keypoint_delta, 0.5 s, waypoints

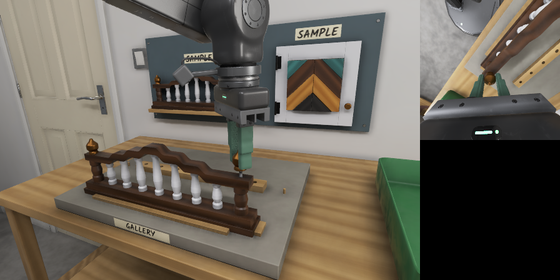R 44 161 407, 1 100 0, -32 0 95, 26. Camera 327, -1 30 96, 100 5 0

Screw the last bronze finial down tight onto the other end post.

R501505500491501525508501476
